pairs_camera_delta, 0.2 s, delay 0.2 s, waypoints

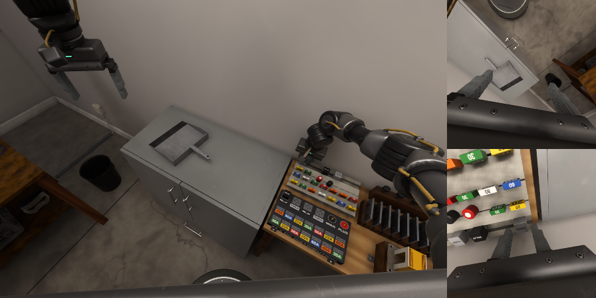R 378 44 898, 11 46 88, -86 -40 31, 38. L -314 -140 489, 0 62 79, -100 4 -3, 110. Base. Camera 806, 0 -62 -79

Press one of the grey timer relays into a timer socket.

R: position x=+5 y=-5 z=+8 rotation rx=+0.4 ry=+0.2 rz=-0.1 | L: position x=+0 y=+0 z=+0 | base forward=+0 left=+0 turn_left=+0.0
